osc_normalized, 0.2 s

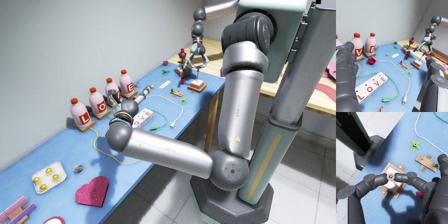R 381 -178 922, -33 56 -76, 85 53 3, 7, tips 0 -15 129, 23 84 142, 0 10 130, -23 84 142. L 442 351 1050, 52 -85 -7, -81 -52 27, 126, tips 0 76 145, 23 -74 147, 0 -74 147, -23 -74 147. Base. Camera -28 801 1492, 42 -63 -65, -85 -52 -4

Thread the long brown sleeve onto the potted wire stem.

[0.000, 0.001, -0.199, 0.000, 0.000, 0.000, 1.00, 0.000, 0.000, 0.000, 0.000, 0.000, 0.000, 0.000, 0.000, 0.000, 0.000, 0.000, 0.000, 0.000, 0.000, 0.000, 0.000, 0.000, 0.000, -1.00, 0.000, 0.000, 0.000, 0.000, 0.000, 0.000, 0.000, 0.000, 0.000, 0.000, 0.000, 0.000, 0.000, 0.000, 0.000]
